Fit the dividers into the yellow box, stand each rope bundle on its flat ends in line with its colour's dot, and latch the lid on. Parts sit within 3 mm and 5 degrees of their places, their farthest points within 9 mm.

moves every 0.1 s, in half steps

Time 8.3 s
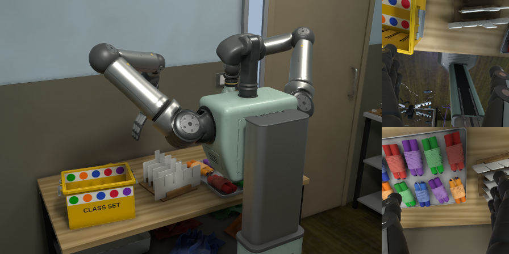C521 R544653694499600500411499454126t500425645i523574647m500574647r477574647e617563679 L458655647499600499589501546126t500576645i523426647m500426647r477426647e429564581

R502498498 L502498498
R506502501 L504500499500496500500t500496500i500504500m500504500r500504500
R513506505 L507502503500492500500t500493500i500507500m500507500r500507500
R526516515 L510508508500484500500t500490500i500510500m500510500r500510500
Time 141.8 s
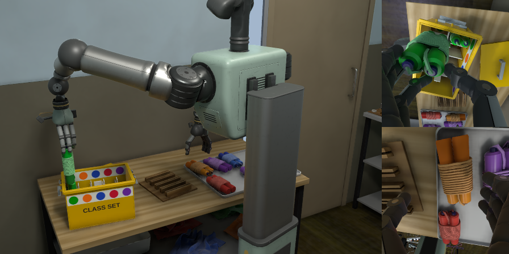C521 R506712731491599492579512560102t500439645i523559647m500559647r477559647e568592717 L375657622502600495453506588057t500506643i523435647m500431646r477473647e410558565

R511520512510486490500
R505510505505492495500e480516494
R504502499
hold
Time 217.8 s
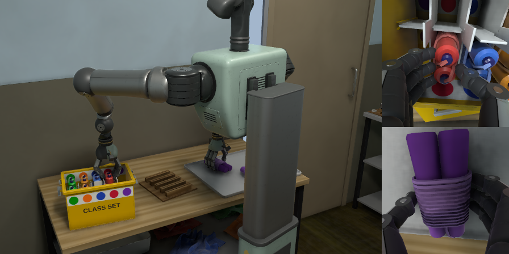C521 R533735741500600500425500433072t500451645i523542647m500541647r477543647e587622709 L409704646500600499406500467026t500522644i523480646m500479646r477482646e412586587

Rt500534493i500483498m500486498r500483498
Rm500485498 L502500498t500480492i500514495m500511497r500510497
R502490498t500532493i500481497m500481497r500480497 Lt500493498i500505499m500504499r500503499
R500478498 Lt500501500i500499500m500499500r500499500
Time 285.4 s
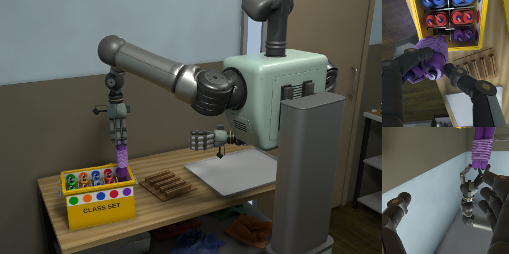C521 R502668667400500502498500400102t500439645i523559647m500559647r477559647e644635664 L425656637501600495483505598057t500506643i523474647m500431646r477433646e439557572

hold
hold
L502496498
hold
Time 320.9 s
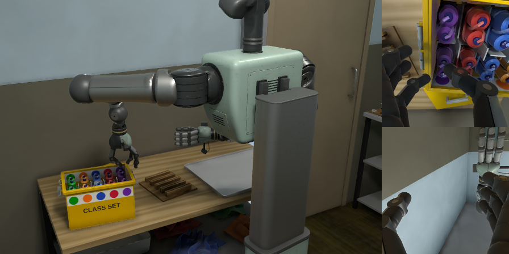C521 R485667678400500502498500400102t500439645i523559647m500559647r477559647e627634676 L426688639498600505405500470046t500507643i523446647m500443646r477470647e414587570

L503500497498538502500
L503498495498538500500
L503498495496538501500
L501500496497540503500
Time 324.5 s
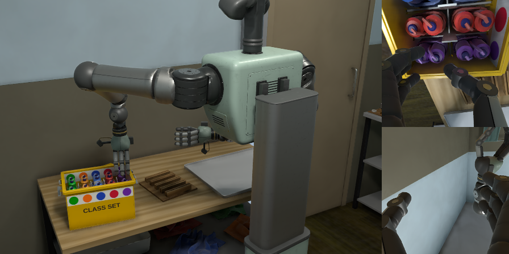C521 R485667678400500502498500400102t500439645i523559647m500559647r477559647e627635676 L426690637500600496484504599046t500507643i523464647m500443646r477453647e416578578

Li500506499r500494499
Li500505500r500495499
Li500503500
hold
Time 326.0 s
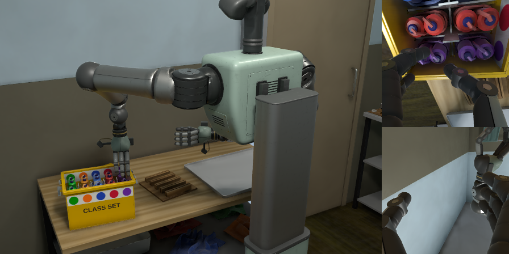C521 R485667678400500502498500400102t500439645i523559647m500559647r477559647e627635676 L427693637502600492486508599046t500507643i523470646m500443646r477446646e417580582

L507534496485510495500
L505532497489508496500
L502528498
L501522496
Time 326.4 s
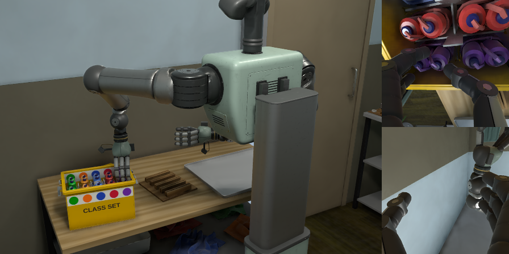C521 R485668678400500502498500400102t500439645i523559647m500559647r477559647e627635676 L428700636504598483492517598046t500507643i523470646m500443646r477446646e421584589

L501514496
L500508498
L502506498t500500501
Lt500499501m500501501
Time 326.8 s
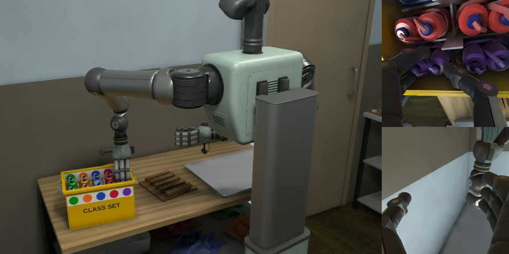C521 R485667678400500502498500400102t500439645i523559647m500559647r477559647e627635676 L428702636504599484492517598047t500506642i523470646m500442646r477446646e421586589

Lt500498500
Lt500498501m500503502
Lt500499501m500504501r500501501
L499502494500498500500t500501501m500506501r500502501
L494502493500486500500
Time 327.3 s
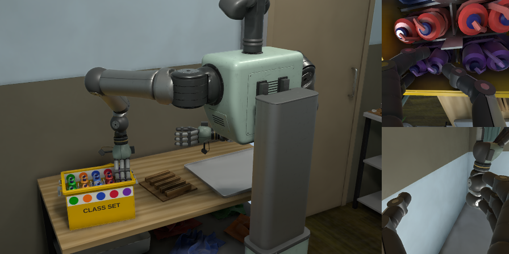C521 R485667678400500502498500400102t500439645i523559647m500559647r477559647e627635676 L428702636504599483491517598046t500504643i523470646m500441647r477445647e421586589

L490502492500478500500
L494502493500496500500
L502502498502516500500
L502502498502506500500
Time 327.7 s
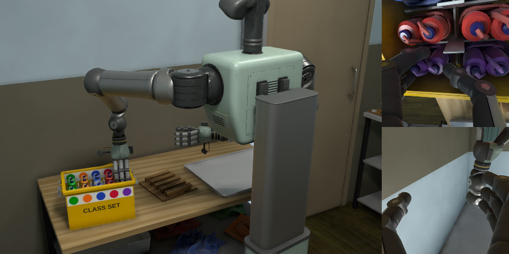C521 R485667678400500502498500400102t500439645i523559647m500559647r477559647e627635676 L426702636505599484489517598046t500505643i523470646m500441647r477446647e421586589

L499502496500490500500e502500502
L497502497500488500500
hold
L499498496
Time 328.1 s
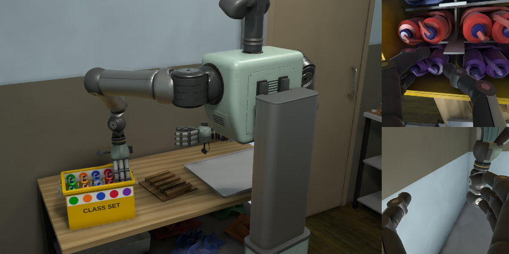C521 R485667678400500502498500400102t500439645i523559647m500559647r477559647e627635676 L426702636506598484483517597046t500505643i523470646m500442647r477446647e421586588

L501492496
L502478498
L502460498t500501499m500500499r500500499
L502442498
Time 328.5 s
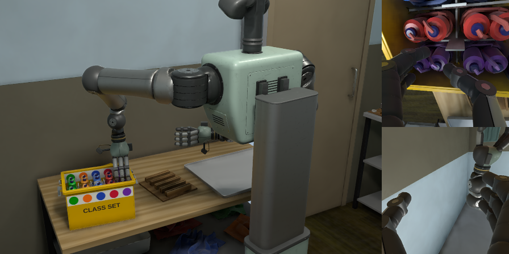C521 R485668678400500502498500400102t500439645i523559647m500559647r477559647e627635676 L426697636506599484483517597043t500506643i523470646m500445647r477447647e420583587

L502436498r500499500
L502458500
L502486498m500499500
hold
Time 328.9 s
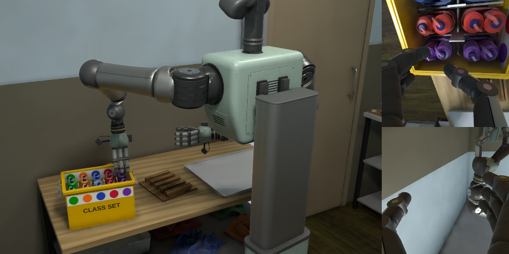C521 R485667678400500502498500400102t500439645i523559647m500559647r477559647e627635676 L426689636506599484483517597046t500507643i523470646m500443646r477446647e419578585

Lt500499500
hold
L502498498
L497496497
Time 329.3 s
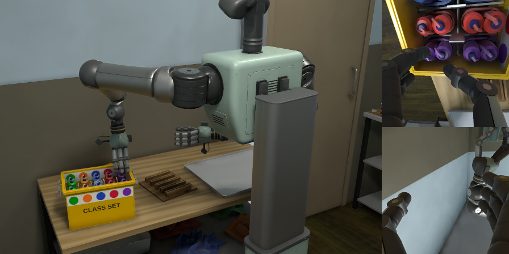C521 R485667678400500502498500400102t500439645i523559647m500559647r477559647e627635676 L426689636506599484483517597046t500506643i523470646m500442646r477446647e419578585

L490492494500498502500
L469492489502492502500
L440496479505486503500
L415502470507480505500
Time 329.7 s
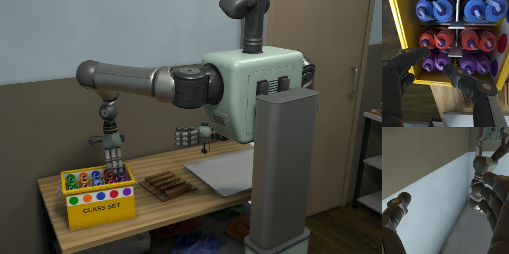C521 R485668678400500502498500400102t500439645i523559647m500559647r477559647e627635676 L416688633505599487476514596046t500506643i523470646m500442646r477446647e417578581

L402506467510476506500
L397508464510474506500e487506460
L398508466510476506500e493508469
L418506473507482505500e491512479
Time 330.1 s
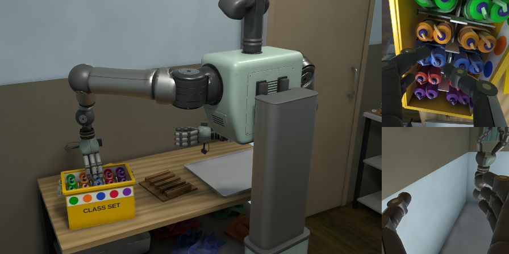C521 R485667678400500502498500400102t500439645i523559647m500559647r477559647e627635676 L394690626503600494458507590046t500506643i523470646m500442646r477446647e414579571

L445504482505486505500e495518485
L474500492503492503500e498520492
L490498494e500510500
hold
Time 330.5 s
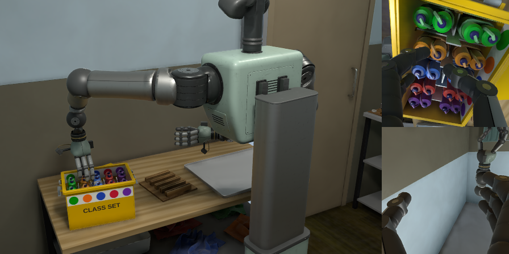C521 R485667678400500502498500400102t500439645i523559647m500559647r477559647e627634676 L388691624502600496453505588046t500506643i523470646m500442646r477446647e413582568

hold
hold
hold
Li500494500r500506500
Li500493501r500507501
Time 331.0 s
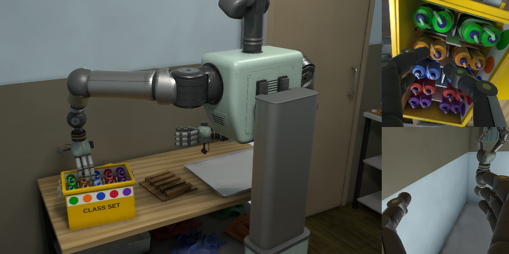C521 R485668678400500502498500400102t500439645i523559647m500559647r477559647e627634676 L389691624502600496453505588046t500506643i523470646m500442646r477447647e413582568

Li500493501r500507501
Li500493500r500507500
Li500493500r500507500
Li500493500r500507500
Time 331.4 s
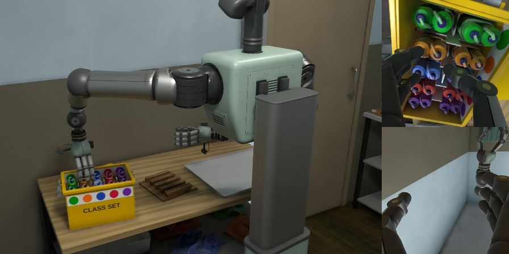C521 R485667678400500502498500400102t500439645i523559647m500559647r477559647e627634676 L389691624502600496454505588046t500506643i523461647m500442646r477456647e413582568

Li500493500r500507500
Li500493500r500507500
Li500493500r500507500
Li500493499r500507499
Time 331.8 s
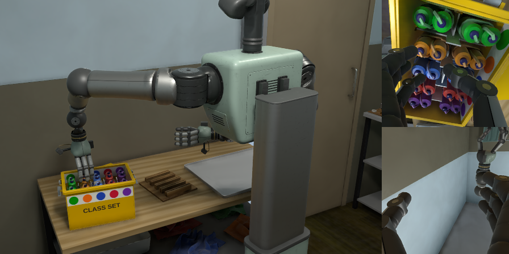C521 R485667678400500502498500400102t500439645i523559647m500559647r477559647e627634676 L389691624502600496454505588046t500506643i523453647m500442646r477463647e413582568

Li500493499r500507499
hold
L502500500i500497500
L502512500493494497500
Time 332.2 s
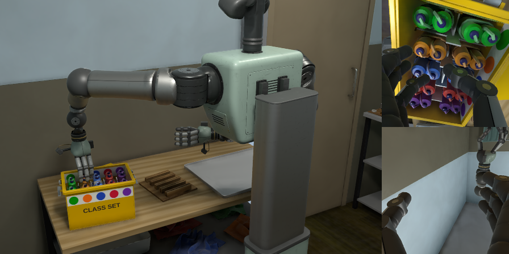C521 R485667678400500502498500400102t500439645i523559647m500559647r477559647e627634676 L389691624502600496454505588046t500506643i523446646m500442646r477470646e413582568

L504524499485490497500
L506534501485492497500
L504536499489494496500
L503530497
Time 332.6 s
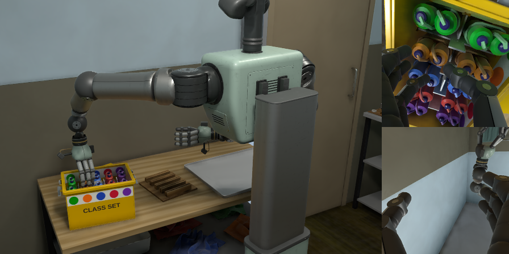C521 R485668678400500502498500400102t500439645i523559647m500559647r477559647e627634676 L389698625505599486448515584046t500506643i523446647m500442646r477470646e417587579

L503520497
L501510496
L502508498
hold
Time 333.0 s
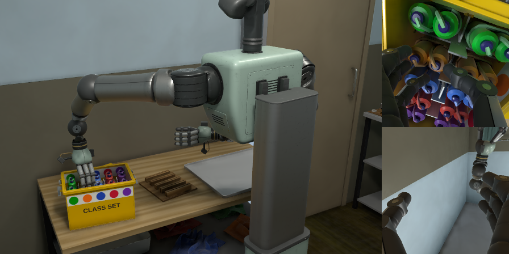C521 R485667678400500502498500400102t500439645i523559647m500559647r477559647e627634676 L389701624506599486448515584046t500506643i523446647m500442646r477470646e418590581

Lt500501501
Lm500502501
Lm500503501
L503500497t500501501i500501500
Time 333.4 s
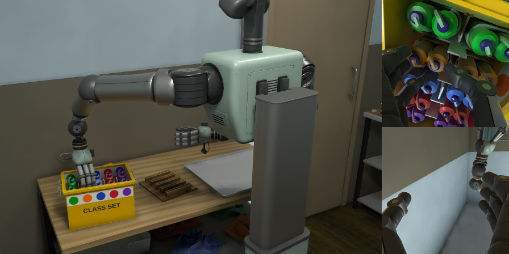C521 R485668678400500502498500400102t500439645i523559647m500559647r477559647e627634676 L389702624506599486448515584047t500507643i523445647m500442647r477470646e418590581

L507500494500510500500m500504501
L509500494500518500500t500500501i500502500
L505500493500502502500t500499499i500500501m500501500
L499500494500484502500t500498499
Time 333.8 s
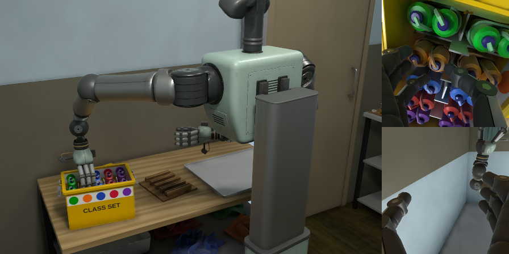C521 R485667678400500502498500400102t500439645i523559647m500559647r477559647e627634676 L390701624505599485451515586047t500507644i523446647m500442647r477470646e417589580

L499500496500492500500i500499500
L503500497500508500500
L506500499500510500500
Lt500499500i500500499m500502500
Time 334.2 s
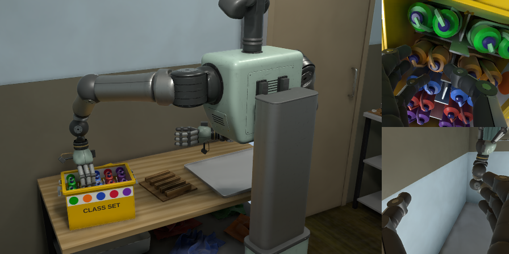C521 R485667678400500502498500400102t500439645i523559647m500559647r477559647e627634676 L390702624505599485453515587047t500506643i523445647m500441646r477470646e417590580

L503496497
L502490498
L502476498
L502458498i500500501m500500501
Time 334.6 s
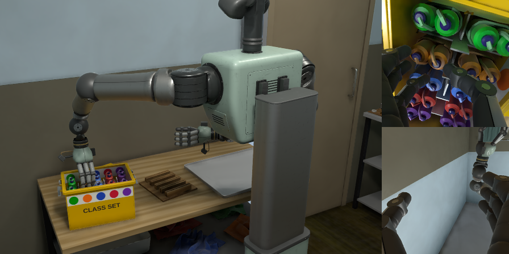C521 R485668678400500502498500400102t500439645i523559647m500559647r477559647e627634676 L390698624505599485453515587045t500506643i523445646m500443646r477470646e417588579

L502442498
L503438497
L502458500t500501500i500501500
L502484500m500500499
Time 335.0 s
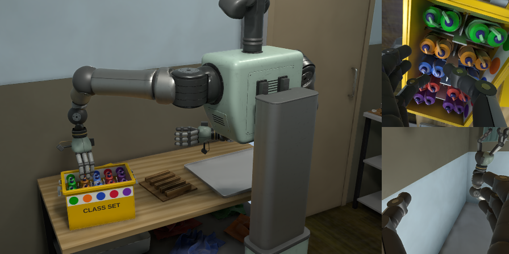C521 R485667678400500502498500400102t500439645i523559647m500559647r477559647e627634676 L390688624504599485453515587046t500506643i523446647m500442647r477470646e415582576

hold
hold
L502494498
L503488497
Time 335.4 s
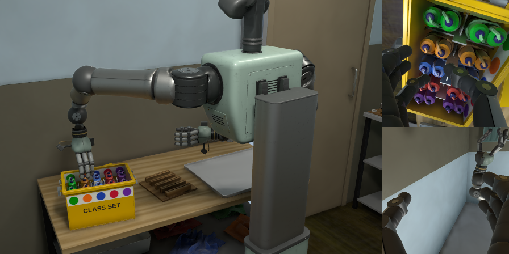C521 R485668678400500502498500400102t500439645i523559647m500559647r477559647e627634676 L390688624505599485453515587046t500506643i523446647m500442646r477470646e415582576

L503490497
hold
hold
hold
L502498500
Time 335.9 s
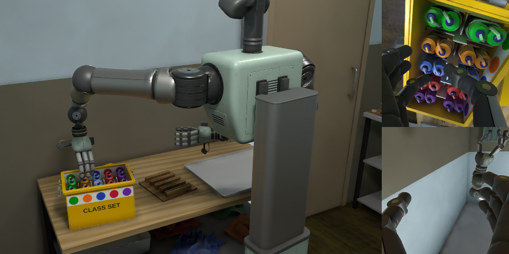C521 R485668678400500502498500400102t500439645i523559647m500559647r477559647e627634676 L390687624505599485453515587047t500506643i523446647m500442646r477470646e415581576

B501502495
B501504485
B501507474
B501510464
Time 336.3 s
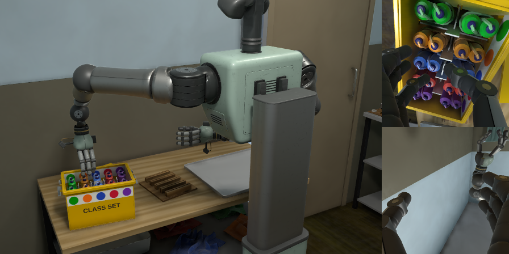C521 R488667680400500506494500400102t500439645i523559647m500559647r477559647e630634672 L391687630504599485456515589047t500506643i523446647m500442646r477470646e414581581

B501513454
B502515446
B503517438
B503518431
